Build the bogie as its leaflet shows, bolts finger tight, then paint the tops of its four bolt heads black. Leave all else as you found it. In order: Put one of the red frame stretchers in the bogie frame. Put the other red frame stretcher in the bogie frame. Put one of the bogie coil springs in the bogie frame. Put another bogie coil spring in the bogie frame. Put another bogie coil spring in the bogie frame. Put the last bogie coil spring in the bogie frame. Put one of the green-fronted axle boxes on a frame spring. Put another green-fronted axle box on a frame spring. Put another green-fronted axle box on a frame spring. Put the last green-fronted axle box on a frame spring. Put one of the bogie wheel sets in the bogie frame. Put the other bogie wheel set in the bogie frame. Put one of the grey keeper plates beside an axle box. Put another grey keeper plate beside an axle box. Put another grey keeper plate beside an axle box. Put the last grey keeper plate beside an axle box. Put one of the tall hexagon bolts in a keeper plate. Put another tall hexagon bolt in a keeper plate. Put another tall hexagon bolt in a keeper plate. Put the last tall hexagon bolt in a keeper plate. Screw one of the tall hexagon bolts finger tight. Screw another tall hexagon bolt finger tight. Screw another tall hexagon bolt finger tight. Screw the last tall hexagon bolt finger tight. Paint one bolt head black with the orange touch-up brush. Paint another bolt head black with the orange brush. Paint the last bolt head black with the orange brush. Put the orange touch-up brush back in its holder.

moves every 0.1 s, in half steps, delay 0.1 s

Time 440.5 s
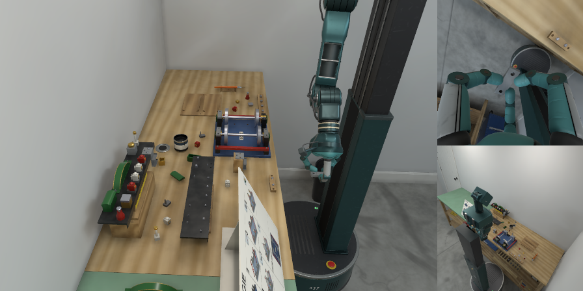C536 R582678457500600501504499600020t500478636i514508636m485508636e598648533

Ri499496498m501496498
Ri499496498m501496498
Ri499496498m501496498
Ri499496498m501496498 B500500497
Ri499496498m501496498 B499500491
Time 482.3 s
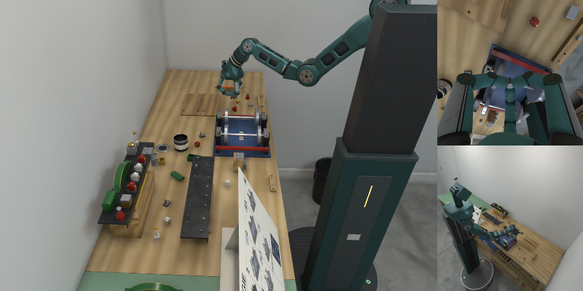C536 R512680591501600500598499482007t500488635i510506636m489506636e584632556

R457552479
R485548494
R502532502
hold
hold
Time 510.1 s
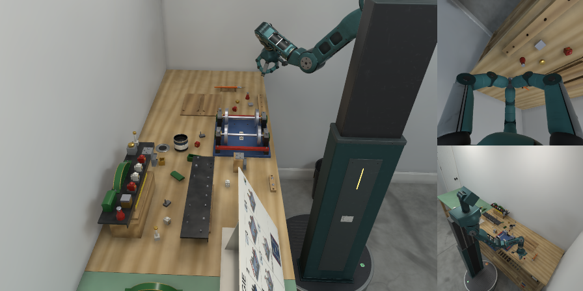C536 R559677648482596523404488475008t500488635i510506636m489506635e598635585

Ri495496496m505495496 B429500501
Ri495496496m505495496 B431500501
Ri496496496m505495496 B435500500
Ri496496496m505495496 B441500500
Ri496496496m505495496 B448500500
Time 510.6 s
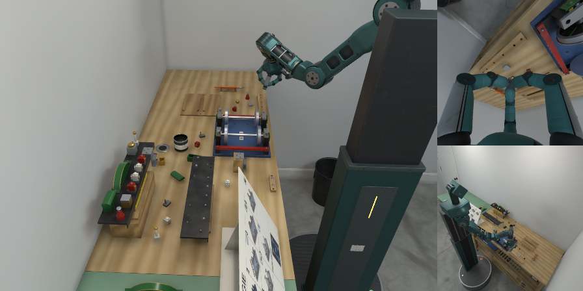C536 R557677609482596524404488475008t500488635i510506635m489506635e596635543

Ri495496496m505495496 B457500501
Ri495496497m505495496 B468500501
Ri496496497m505495496 B480500500
Ri496496496m505495496 B490500500
Ri495496496m505495496
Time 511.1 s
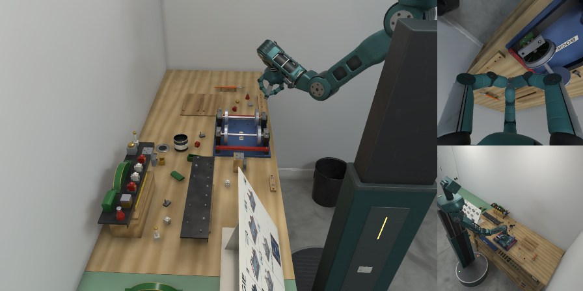C536 R556677591482595524404489475008t500488635i510506635m489506635e595635529

Ri496496496m505495496
Ri496496496m505495496
Ri496496496m505495496
Ri496496497m505495496
Ri496496497m505495496
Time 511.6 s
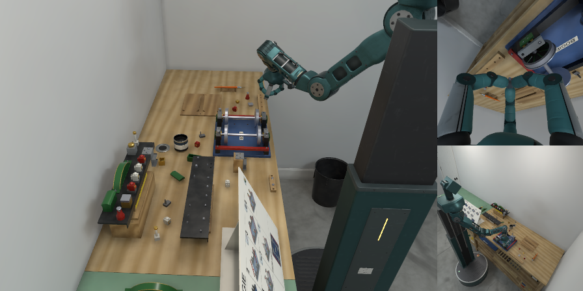C536 R556677592482596523404488475008t500488635i510506635m489506635e595635529

Ri496496497m505495496
Ri496496497m505495496
Ri496496497m505495496
Rt500504498i496496497m505495496
Ri496496497m505495496 E494500
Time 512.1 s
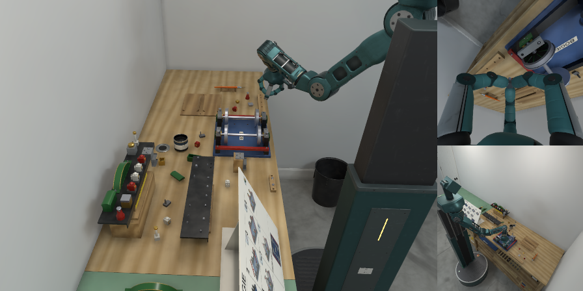C536 R556677592482596523404488475008t500488635i510506635m489506635e595635529

Ri496496497m505495496 E471500
Ri496496497m505495496 E438500
Ri496496497m505495496 E404500
Ri496496497m505495496 E381500
Ri496496497m505495496 E376500
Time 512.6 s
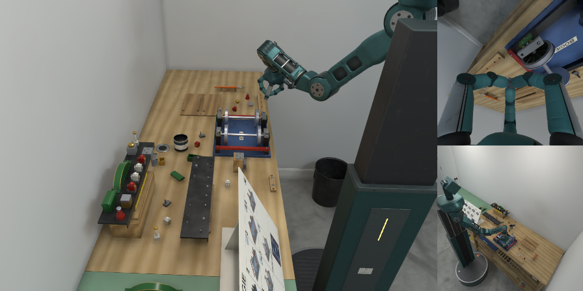C536 R556677592482596524404488475008t500488635i510506635m489506635e595635528

Ri496496497m505495496 E391500
Ri496496497m505495496 E422500
Ri496496497m505495496
Ri496496497m505495496
Ri496495497m505495496
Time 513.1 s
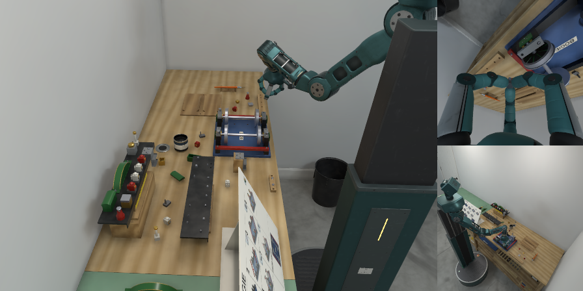C536 R556677592482596524404488475008t500488635i510506635m489506635e595635528

Ri496495497m505495496
Ri496495496m505495496
Ri496495496m505495496
Ri496495496m505495496
R498500493506502505500i496496497m505495496
R496502483514506515500i496496497m505495496
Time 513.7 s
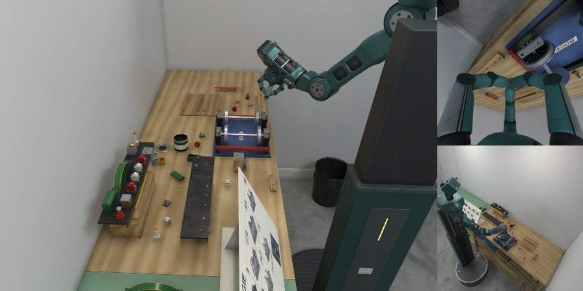C536 R556677592482595524404488475008t500488635i510506635m489506635e595635529

R494520471511512518500i496496497m505495496
R491544465499516513500i496495497m505495496
R490554472484514497500i496495496m505495496
R491546489470508479500i496495496m505495496
R492534503463502470500i496495496m505495496
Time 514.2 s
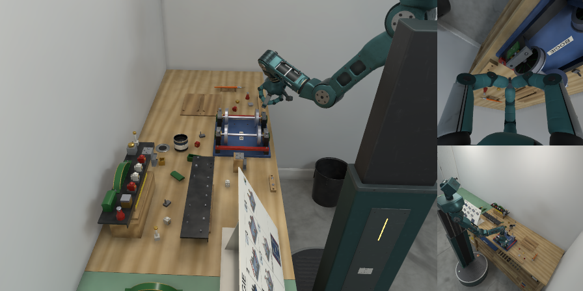C536 R554685585479595525403483485008t500488635i510506635m489506636e598639523

R495524506463500470500i496495497m505494496
R497514503469500475500i496495497m505494496
R503504500481500483500i496495497m505494496
Ri496495496m505494496
Ri496495496m505494496
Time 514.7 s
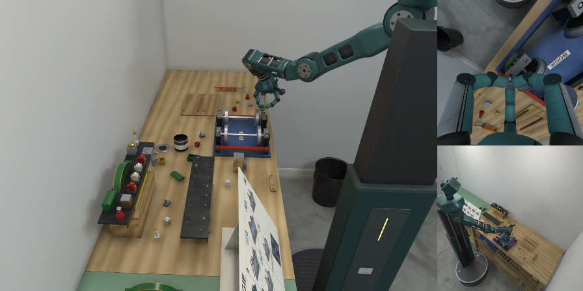C536 R553690585500600500401500488008t500488636i510506636m489506636e583621538

R501500499i496495496m505494496
Ri496495497m505494496
R500504500499500499500i496495497m504494496
R499508499i496495497m504494496
R499508499500500497500i496495496m504494496
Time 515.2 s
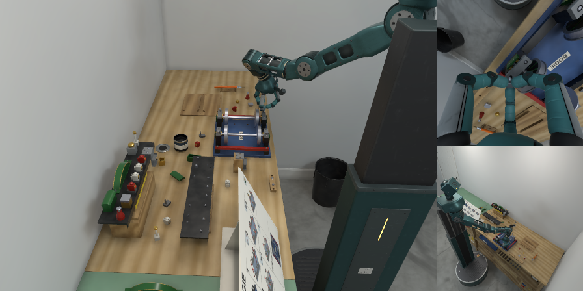C536 R554691585501600500401501488008t500488636i510506636m489506636e583620538

Ri496495496m504494496
Ri496495496m504494496
Ri496495497m504494496
Ri496495497m504494496
Ri496495497m504494496
R500500503i496495496m504494496
R500504503i496495496m504494496
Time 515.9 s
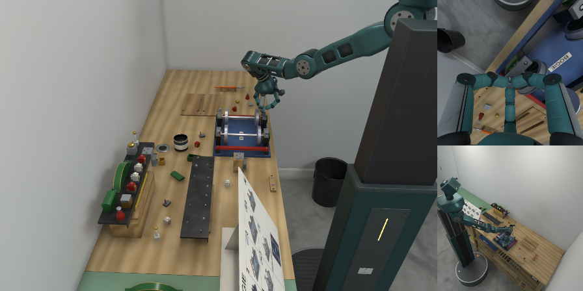C536 R553691585502600500401502488008t500488636i510506636m489506636e582619539

R499506501i496495496m504494496
R500508500i496495497m504494496
R500508500i496495497m504494496
R500508500i496495497m504494496
R500508500i496495496m504494496
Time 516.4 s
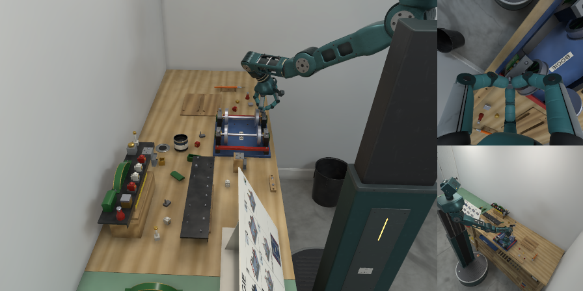C536 R553692585502600500401502488007t500488635i510506635m490506635e581617540

R501510499i496495496m504494496
R501514499t500503499i496495497m504494496
R503516500i496495497m504494496
R501510501t500504498i496495497m504494497
R500504500i496495497m504494497
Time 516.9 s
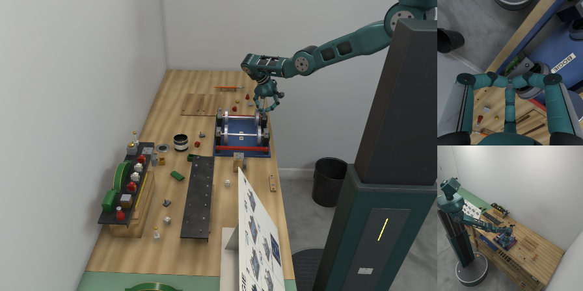C536 R553695585502600500401502488007t500488636i510506635m490506635e580616540

Ri496495497m504495497
Ri496495496m504495496
Rt500504497i496495496m504495496
Ri496495496m504495496
Ri496495497m504495497
Ri496495497m504495497
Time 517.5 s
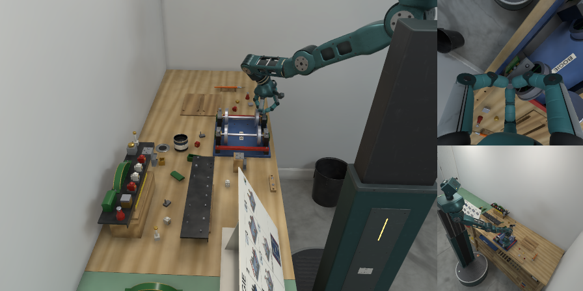C536 R553695585502600500401502488007t500488636i511506635m490506635e580616540

R501498501i496495497m504495497
Ri496495497m504495497
Ri496495496m504495496
Ri496495496m504495496
Ri496495496m504495496
R501496501500496500500i496495497m503495497
R501488501500488500500i496495497m503495497
R503478503499480499500i496495496m503495496
R503472503500476500500i495494495m504495496
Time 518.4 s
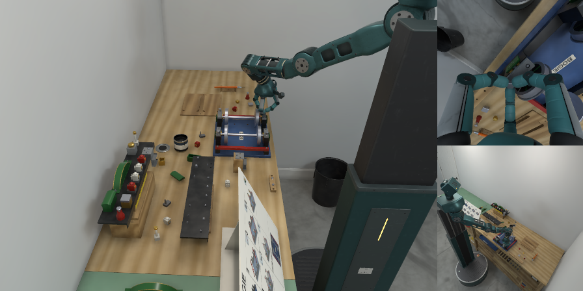C536 R553694585502600500401502484008t500488636i511506636m490506636e581618539

R504474501500478500500i494494495m503495497
R503486500500486500500t500502499m504498498
Rt500502500i496498498
Rt500500503i500500503m499500504
Rt500502503i499499503m501499504
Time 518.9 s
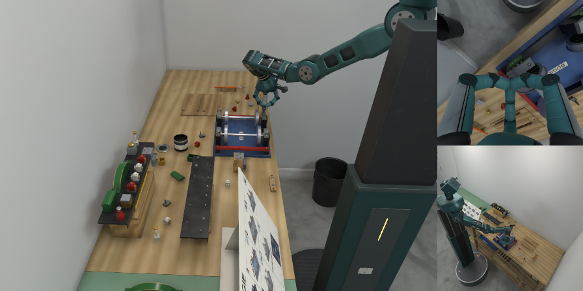C536 R554690585502600500405502470000t500491634i507504634m493504633e584623536

Rt500503502i498499502
Rt500505500i496498500m504498500
R500498500501500501500t500503498i496498497m504498497
Rt500503497i495497496m505497496
R500498500t500504497i495497496
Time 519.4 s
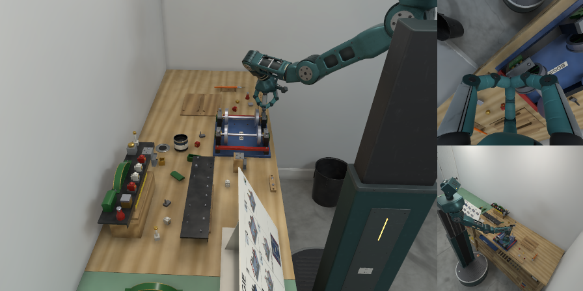C536 R554690585502600500405502470000t500492638i507504638m493504638e584623536

hold
hold
R500484500509500508500
R501466499516500515500
R504458496521500519500
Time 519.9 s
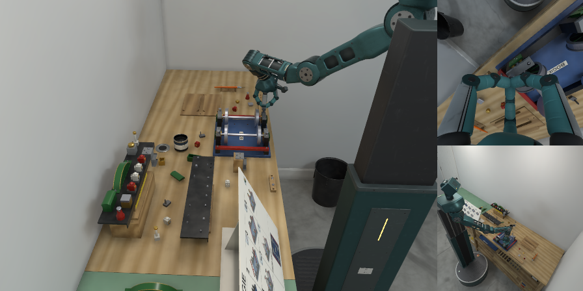C536 R553688586500600503405501470000t500493637i507504637m493504637e585625534

R504458496519500517500t500503498m504498498
R503474497515500510500
hold
R499500501500500500500
Rm503498497
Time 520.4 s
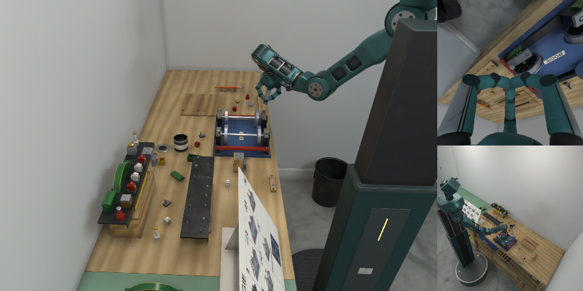C536 R554680585489598517405494470000t500493637i507504637m493504637e592634527

Rt500502498i496498498m503498498
Rt500493505i503502505m496503505
Rt500474515i525515517m474515517
R500500500t500444518i547527518m452528519
Rt500441510i559534508m448530510
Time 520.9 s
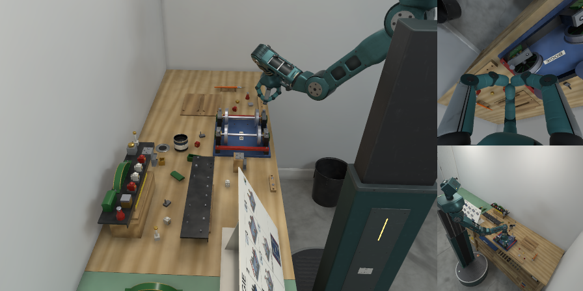C536 R554680585489598516405494470031t500476649i520512650m479512649e592634528

Rt500454501i539523500m458524500
Rt500475496i523513495m475514495
Ri510506497
Rt500494498i505503498
hold
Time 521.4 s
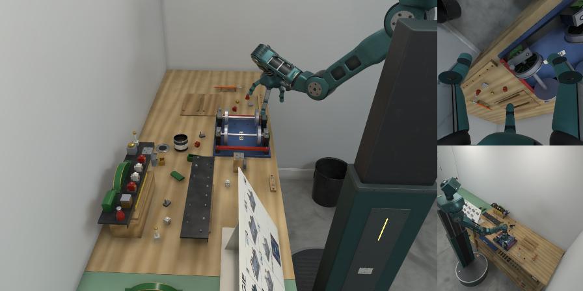C536 R554680585489598516405494470148t500417653i572542653m428542653e592634528

hold
R495488493507496504500t500507500i498499500m502499500
R490476481513486506500t500513500i493496500m507496500
R470480449511462499500t500512500i489494500m510494500
R448490419505438488500t500509500i490494500m510494500
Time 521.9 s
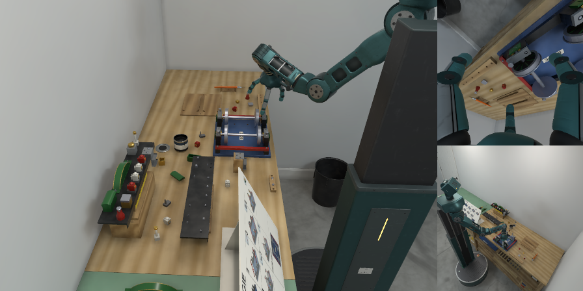C536 R553678584486597520406494466143t500422653i570540653m430540653e593636525

R435498405502424483500t500506500i490494500m509495500
R433500403500422482500t500505500i490494500m509495500
R433502403499420480500t500505500i490494500m510495500
R435500405499420483500t500506500i490494500m509495500
R435498405498420485500t500507500i490494500m510494500
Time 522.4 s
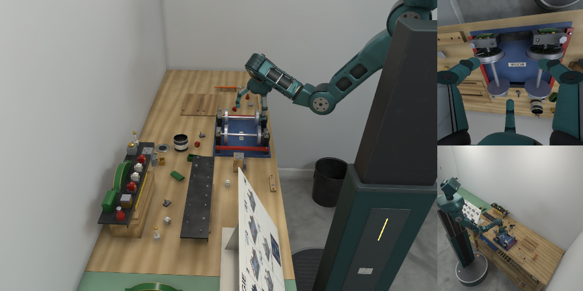C536 R537677561489598513444505417110t500434653i553531653m445532653e591640512

R436500403496420486500t500508500i490494500m510494500
R436500403495420488500t500508500i490494500m510494500
R435500402495420488500t500508500i490494500m510494500
R433500403495422490500t500508500i490494500m510494500
R437500409494426492500t500509500i489494500m511494500
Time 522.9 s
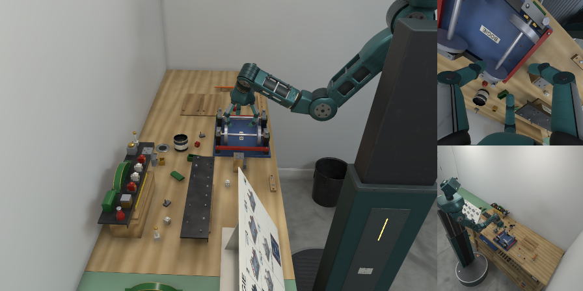C536 R521677536496600505513506401080t500446653i538522653m460523653e587639502

R449500425494438495500t500511500i489494500m511494500
R466498448496456496500t500512500i489494500m511494500
R483500474496478499500t500513500i489494500m511493500
R495500490t500513500i489494500m511493500
Rt500513499i495497499m507496499
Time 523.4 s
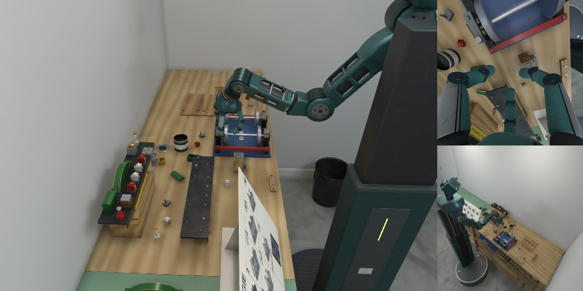C536 R509677519500600500557500418040t500465653i521512653m478513653e583637498

Rt500513499i495497499m506497499
Rt500510500i499499500m502499500
Rt500502499i494496498m506497498 B501500500
Rt500502500i499499500m502499500 B508500500
B520500500
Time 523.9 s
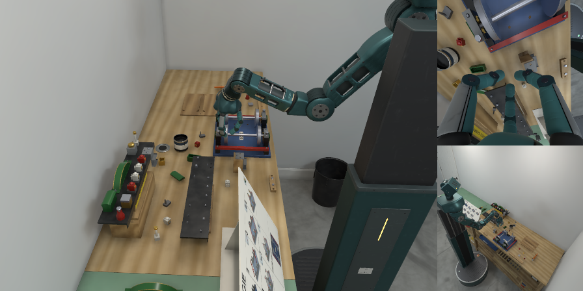C536 R510677520500600500556500417020t500479652i515508652m485509652e583637498

R502500504500500500500t500505499i497498498m504498498 B535500499
Rt500503500i501501500m499500500 B548500499
Rt500501499i498499499m502499499 B558500498
R499502510t500503499i495497498m505497498 B563500498
Rt500500501i501500500m499500500 B564500498
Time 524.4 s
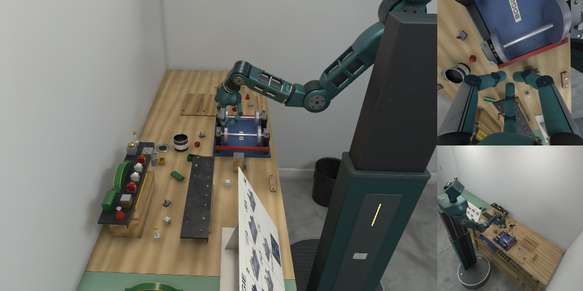C536 R511677538500600500556500417015t500483652i513507651m487507651e584637516

Rt500503499i498499499m502499499 B559500498
Rt500499501i505503502m496502502 B552500499
B540500499
Ri503502502m497502502 B527500499
hold
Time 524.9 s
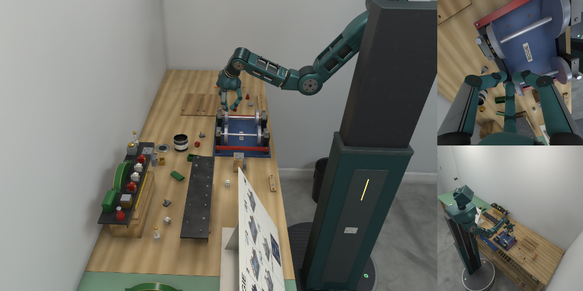C536 R513677570500600500556500417015t500483652i514508652m487508652e586637547

hold
hold
hold
hold
hold
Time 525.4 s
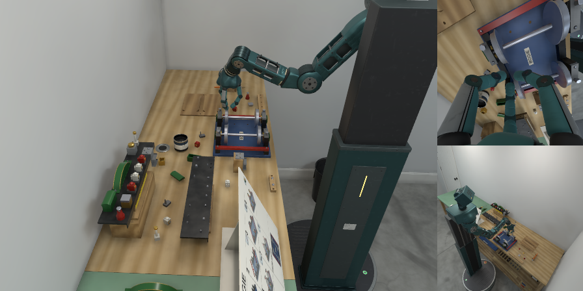C536 R513677569500600500556500417017t500483652i514508652m486508653e586637548

R515500495500494500500
R532500475500488500500
R558500452500478500500
R575498438500472500500
R585500436500468500500
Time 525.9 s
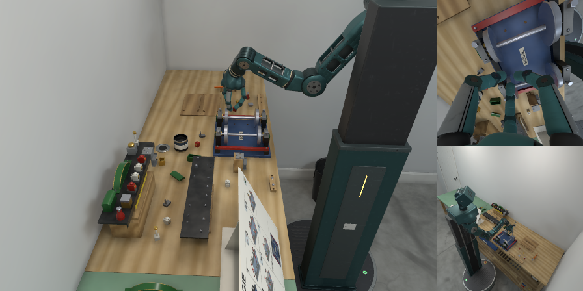C536 R518677566500600500562500422017t500483652i514508652m486508653e592641546

R585500439498466499500
R582500439498464499500
R582502436498462499500
R582506436498460499500
R577512440498462499500
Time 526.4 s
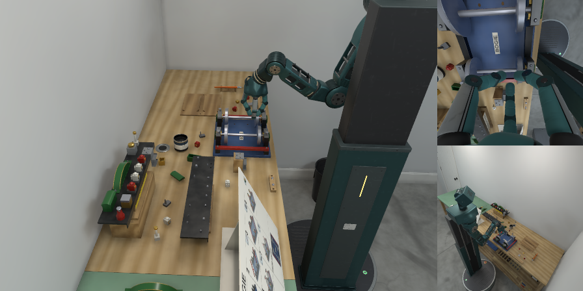C536 R542677548499600500585501447017t500483652i514508652m486508653e618651541

R554524459498474499500
R524534481498488499500
R505528497
hold
hold
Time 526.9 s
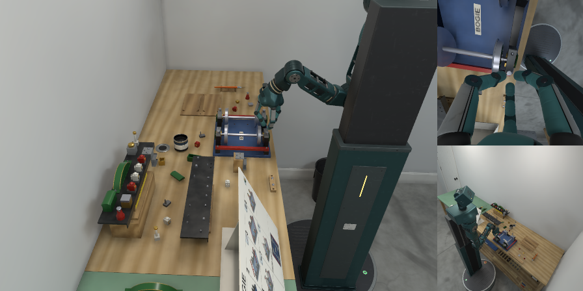C536 R551683541500600499592500461017t500483652i514508652m486508653e627652541

hold
R510512501502500501500t500502500i498499500m503498500
R516524503t500505500i496498500m505497500
R513522503i496497500
R505512504t500505500i495497500m505497500
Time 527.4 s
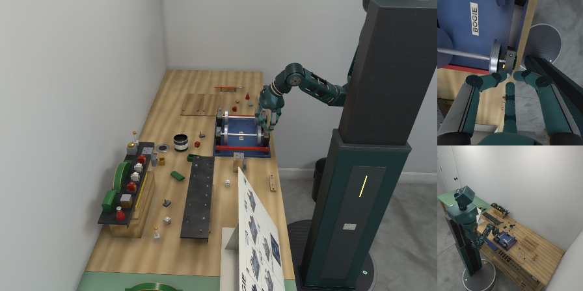C536 R553685541500600500592500461013t500485652i513508653m488507653e630652541

R500518500t500505500i495497500m505497500
R501528498t500505500i495497500m505497500
R510524495501500498500t500505500i495497500
R517522493t500507496i491495494m506496496
R519522485t500520487i476486481m521488484
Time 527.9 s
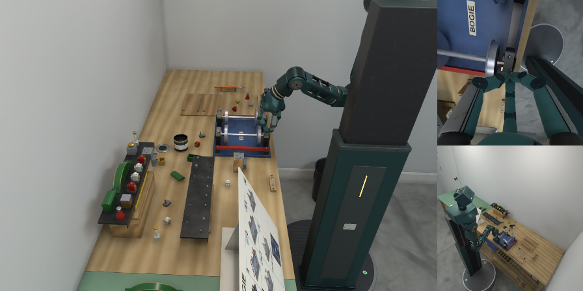C536 R553688541498600500592502461001t500489654i508505654m495503651e632652542

R517520475t500532476i464479464m531482469
R509518468t500535474i462478460m534481465
R502516464
R496516465i463479462m532481467
R488512468t500532476
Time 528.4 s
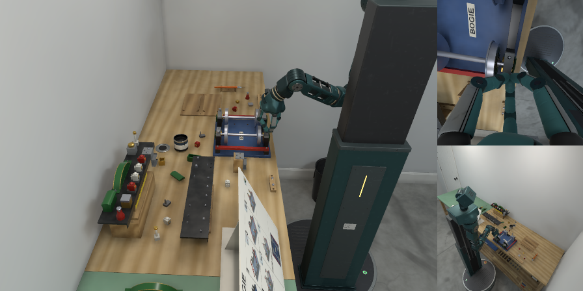C536 R553688541498600503591503460000t500491652i507504652m498501649e631652541

R488500468
R491488471
R504488498
R511492518i463478461
R513506519t500498501i499500500m498501504
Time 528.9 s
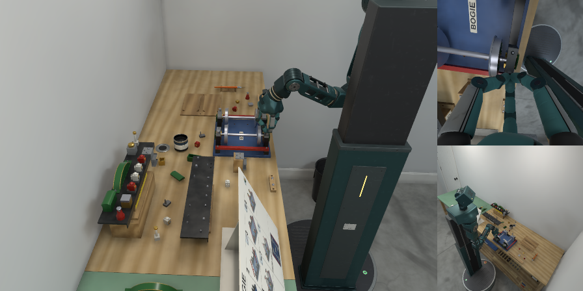C536 R551687539500600501592500461000t500492651i506504652m498501649e630652541

R512524511t500503498i492495495m503498499
R511522499t500505497i490494494m504497497
R517522493t500507497i488493493m506496496
R519522485t500508497i487492492m507496496
R515520476t500509496i486492491m508495495
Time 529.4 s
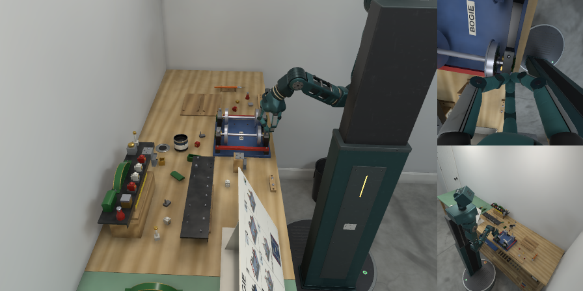C536 R553688540497600501592503461000t500491651i508504653m496502650e633652542

R508520473t500509496i485491491m510494495
R495520475i485491490m510494494
R483520486t500510495i484491489m511494493
R472508499t500509495i484491488m512493492
R476494506t500502498i491495494m505497497
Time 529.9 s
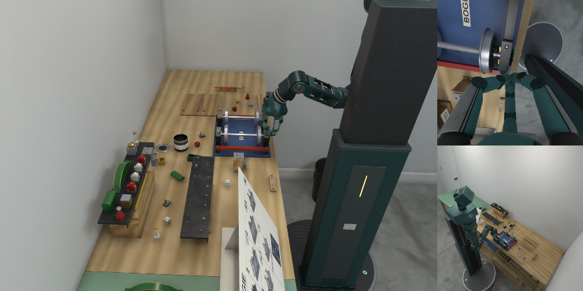C536 R554689536499600501592501461000t500493651i507504653m496503650e631652541

R489478509t500498500i497498498m499501501
R506478524t500505497i490494493m506497496
R515490534t500515491i479488484m516491488
R513514527t500516491i478487484m517490487
R506528511i478487484m518490487
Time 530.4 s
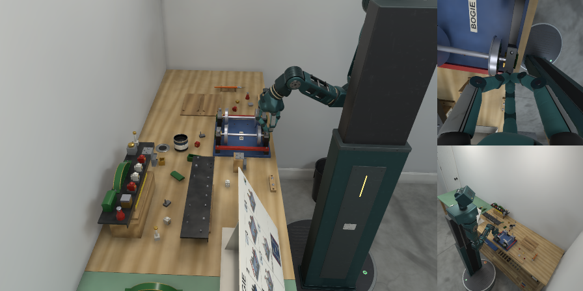C536 R552687540500600500592500461000t500491651i507504652m496502650e630652541

R508524497t500515491i477487483m519489486
R516518490t500515492i476486482m520488485
R519518482t500516491i475486481m521488484
R515518473t500518490i474485480m523487483
R504518471i474485479m523487482
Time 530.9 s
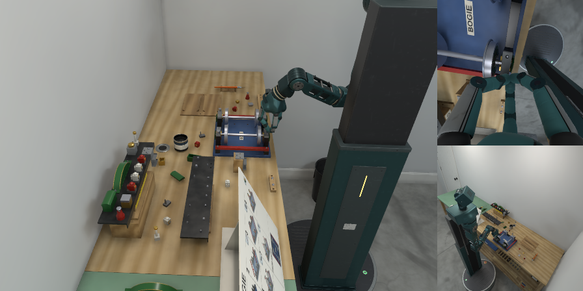C536 R554688540498600501592502461000t500493650i506503652m495503650e633652542

R491518476t500519489i473484477m524486481
R474506490t500519488i472484476m525485480
R472500502t500520487i471483475m526485479
R481486507t500521486i470483474m527484477
R494474510t500518488i473484477m524486480
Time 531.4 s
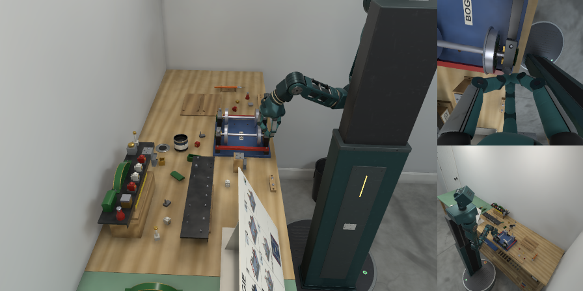C536 R552690535500600500592500461000t500493650i506503652m495503650e630652541

R506476524t500522485i469482472m528484476
R512490535t500523485i468482471m529483475
R512514526t500524484i468481470m530483474
R506528511t500524483i467481469m530482472
R510524495t500525482i466480467m531482471
